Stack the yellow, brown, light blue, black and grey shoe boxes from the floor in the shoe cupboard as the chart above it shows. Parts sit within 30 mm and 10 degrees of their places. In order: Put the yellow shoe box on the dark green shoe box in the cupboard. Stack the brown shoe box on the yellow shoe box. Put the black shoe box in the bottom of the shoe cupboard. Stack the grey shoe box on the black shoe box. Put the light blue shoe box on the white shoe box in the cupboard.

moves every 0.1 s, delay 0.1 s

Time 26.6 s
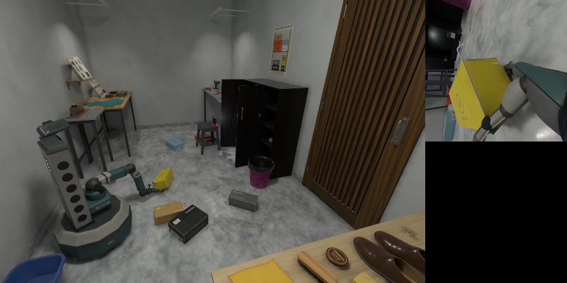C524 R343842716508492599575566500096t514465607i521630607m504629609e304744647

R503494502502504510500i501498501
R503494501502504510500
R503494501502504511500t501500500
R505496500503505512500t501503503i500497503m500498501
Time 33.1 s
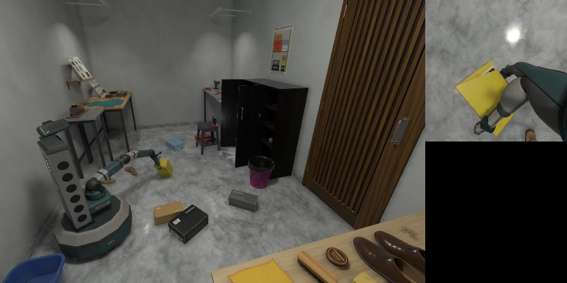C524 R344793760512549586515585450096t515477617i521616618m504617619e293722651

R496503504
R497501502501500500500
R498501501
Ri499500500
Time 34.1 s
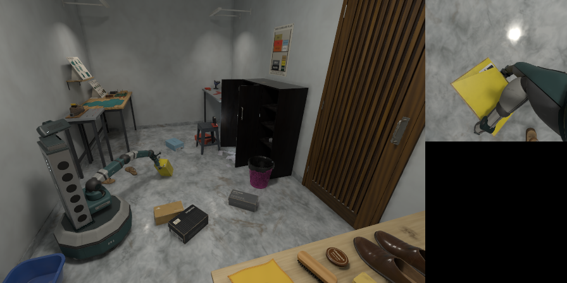C524 R342795760512548587514586450096t515477617i521616618m504617619e293721651

R496519481495503504500t500501500i500499500m500498501
R496520481495503503500t500504502i500497502
R495522481496503503500t500510504i500493504m500496501
R494522481498503502500t500520506i500486505m500493501
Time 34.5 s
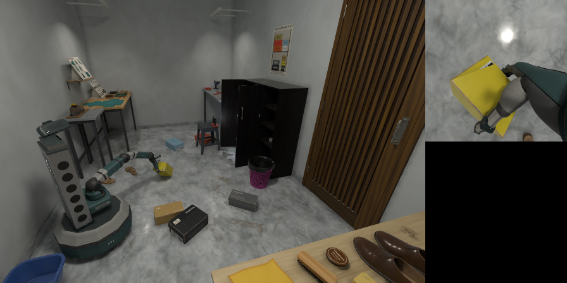C524 R341802752513554583508583445096t515479618i521616618m504615620e293717650

R494521482499503502500t500522505i500486504m500493501
R497515487t501532504i499480504m500490501
R499509492t501536504i499479504m500492501
R501504496498500501500t501535503i499478505m500492502
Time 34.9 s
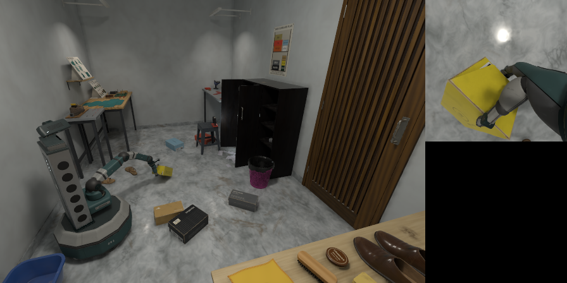C524 R339810745516555582504583444096t515488621i521608621m504607621e293714649

Rt500536503i499477505
hold
hold
hold
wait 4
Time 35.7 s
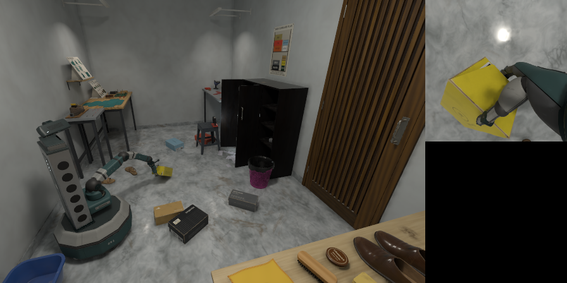C524 R338810744516555582504583444096t516489622i521609621m504607622e293713649

hold
hold
hold
hold
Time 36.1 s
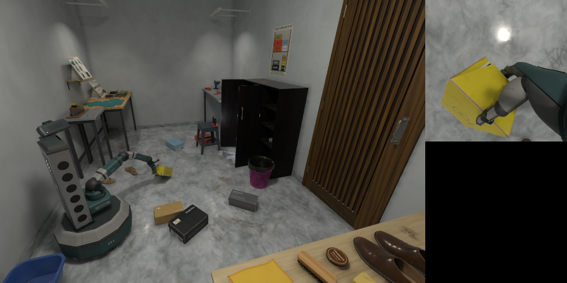C524 R338810744516554583504583445096t516489623i521610621m504608622e293712649

R502499496497500501500t499534501i499474505m500490501
R501493493
R501485490497500501500
R501477488498499500500t498531501i500471506m501487502
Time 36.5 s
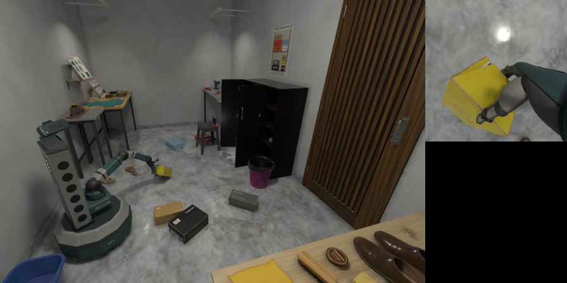C524 R337807742516555582504583444096t516492624i521613619m504611621e292708648

R499464484499500500500
R496454479
R494449477
R494449476
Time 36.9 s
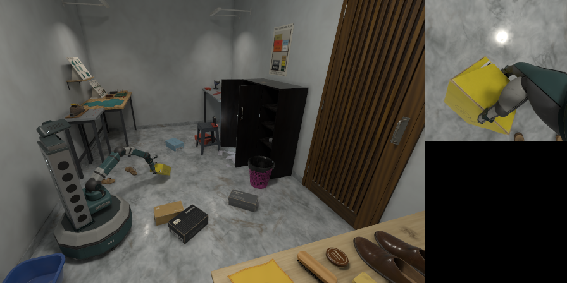C524 R336792735516556581504582443096t515493624i522613619m505611621e290697642

R494450474500501500500
R494453472500502501500t500528500i498469506m500484502
R496455469499503501500
R497458465497503502500
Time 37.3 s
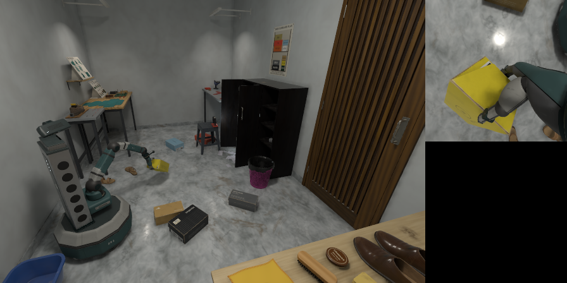C524 R334772723517557580502581442096t514493624i522613619m505611621e286679630

R498461461496503502500
R498464459496503502500
R498467457495504503500t501527501i498468507
R498470455494505504500
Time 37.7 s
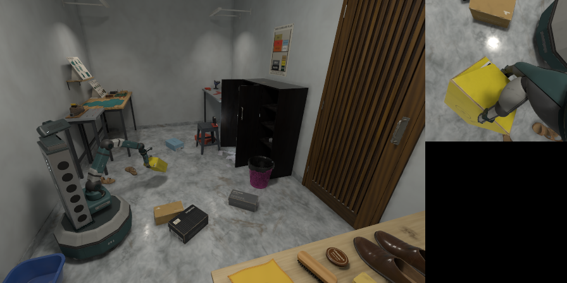C524 R334756705519563575496577436096t514493624i522613619m505611621e281668616

R497471454494505504500
R497471454494505504500
R495472454494505504500
R493472453494505504500
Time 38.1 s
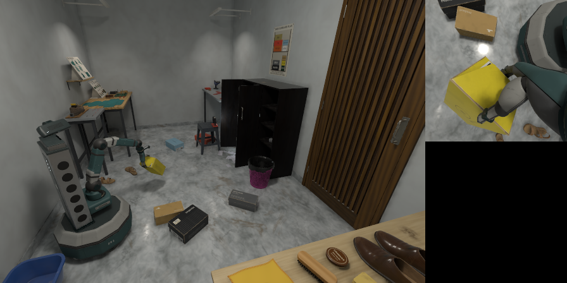C524 R333745684520571567486570430096t515492624i521613620m504611621e276660602

R492471454494505504500
R491472455494505505500t500527501i499467506
R491475460494505504500
R492479467496504504500
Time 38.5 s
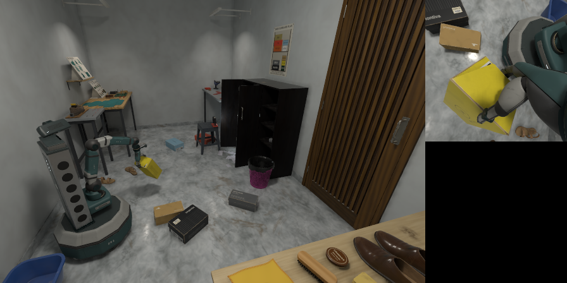C524 R329733664519579559477562425096t515492623i521613620m504611621e269656590

R494485477497503502500
R495490486498501502500
R498494492499501501500
R500497496
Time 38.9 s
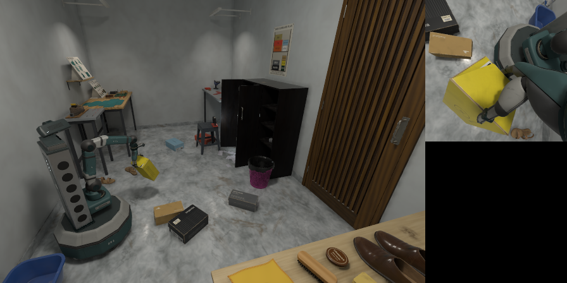C524 R326728655518582554472557423096t516492623i521612620m505611621e265655583

hold
hold
hold
Rt499526501i499467506m500484502 B500500503
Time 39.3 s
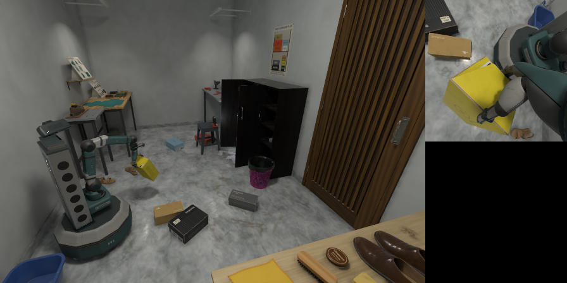C524 R326728655518582554471557423096t516492623i521612620m505611621e264655583

B500500513
B500500527
R499499500 B500500541
B500500553
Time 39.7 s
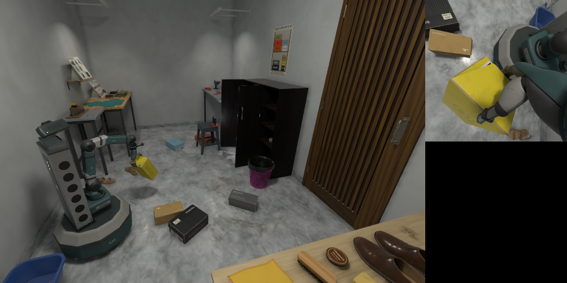C524 R321728659516582555475557422096t516492623i522612620m505610622e264655584

R499499500 B500500563
B500500569
R500499500501499500500t499525501i499466506 B500500573
B500500574
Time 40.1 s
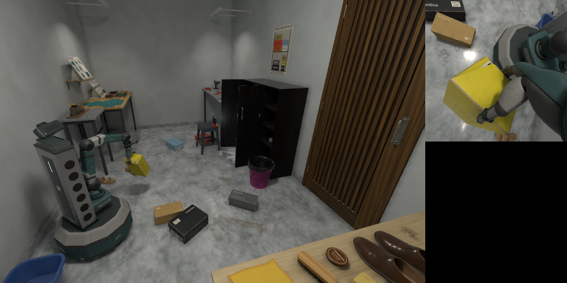C524 R302728671505582557491557418096t516492623i522612620m505610622e260655586

R500499500501500500500 B500500573
B500500569
B500500562
B500500552
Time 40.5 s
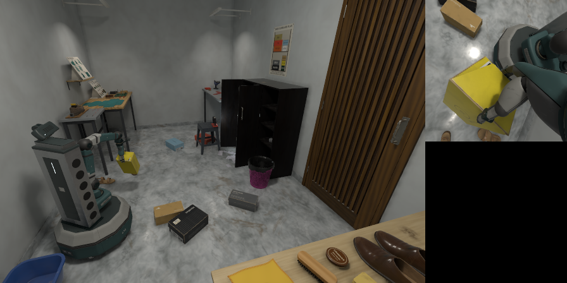C524 R277728680492582557509557419096t516492623i522612620m505610622e255655588

R501498499 B500500539
B500500526
B500500512
R502499500i498465506m500484503
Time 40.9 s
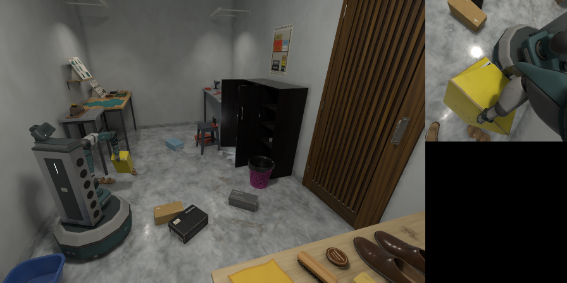C524 R265727683486582556517557420096t516492623i522612620m505610622e252655589

hold
hold
hold
hold
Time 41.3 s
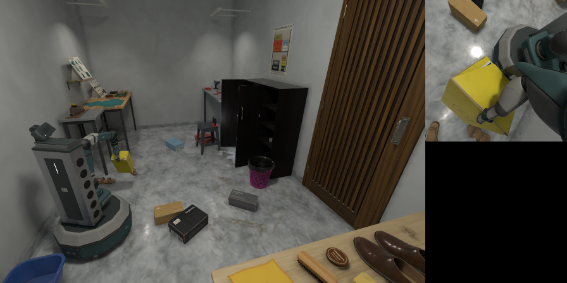C524 R266727683486582556517557420096t516492623i521612620m505610622e252655589

B504500499
B509500497
B515500494
Ri499464506 B521500492
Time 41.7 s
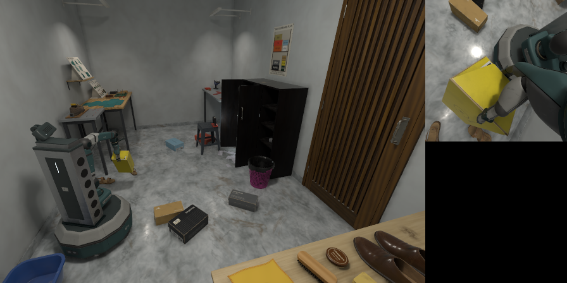C524 R267727685487582556517557420096t516492623i521612620m505610622e252655590

B526500490
B531500488
B535500486
B541499484
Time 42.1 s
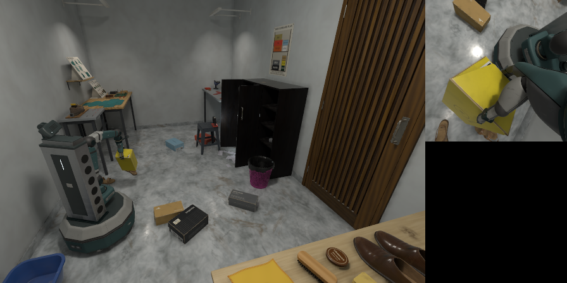C524 R273727698488582556514557419096t516491623i521612620m505610622e255655605

B545499482
B550499482
B553499481
B557499479
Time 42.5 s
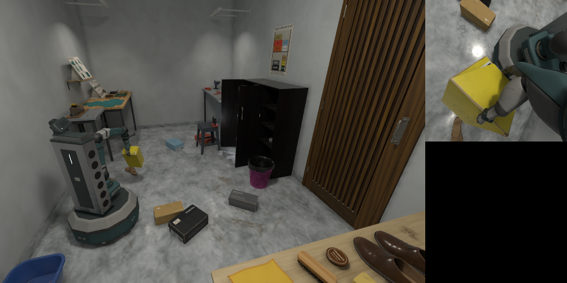C524 R283727715491582557510557419096t516491623i521612620m505610622e260655619

B561499477
B564498475
B566498474
B569498476
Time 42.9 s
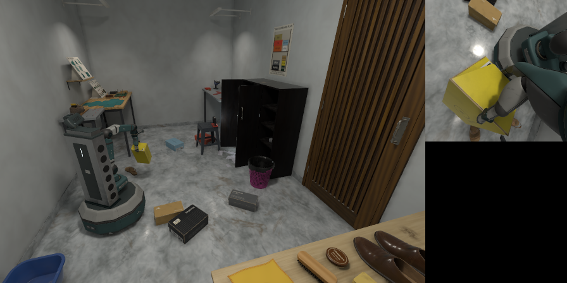C524 R298727738496582557504557418096t516491623i521612620m505610622e268655644

B571498475
Ri499463506 B572498473
R501499499 B573498473
B575498473
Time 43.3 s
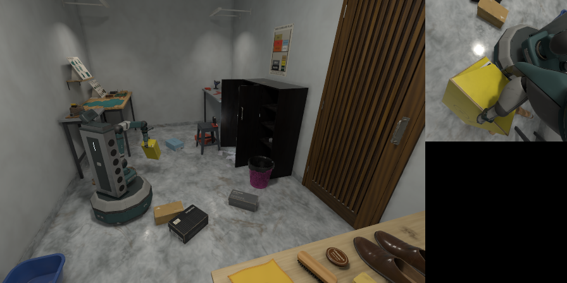C524 R318727764500582557498557418096t516491623i522612620m505610622e280655672

B575498472
B574498472
B574498472
B574498473
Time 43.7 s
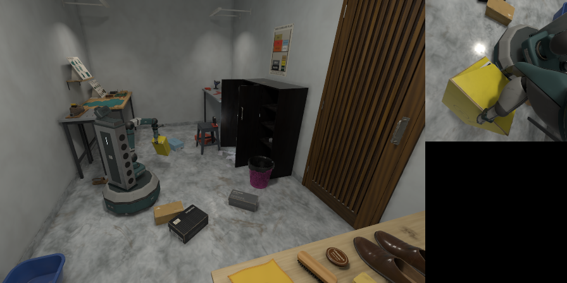C524 R341728789505582557491557419096t516491623i522612620m505610622e295655701

B573498473
B571498474
B568498475
B566498476
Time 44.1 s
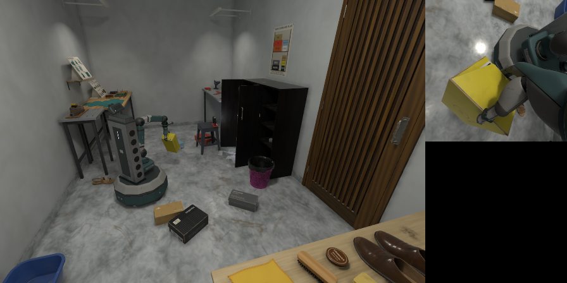C524 R364728811510582557484557420096t516491623i522612620m505610622e312655728

B563499477
R500499500 B560499478
B557499478
B553499479
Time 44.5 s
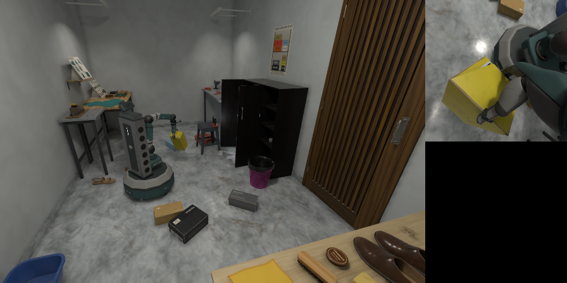C524 R386728829514582556478557421096t516491623i522612620m505610622e328655750

B549499482
B544499483
B540499485
B535499487
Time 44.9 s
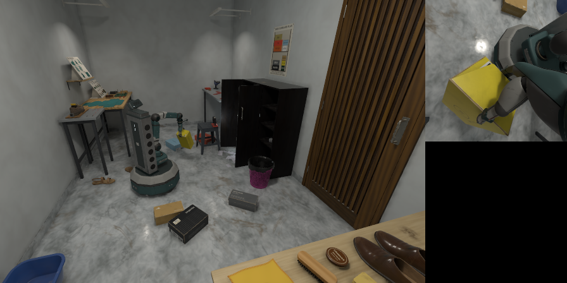C524 R404728841517582555474557422096t516491623i522612620m505610622e343655766

B530499490
B525499492
B520500494
B515500495
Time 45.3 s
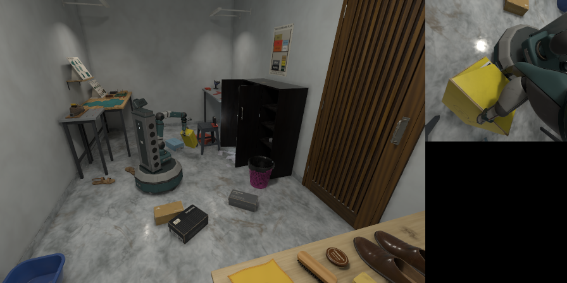C524 R415728849518582554471557423096t516491623i522612620m505610622e352655776

B509500496
hold
hold
hold
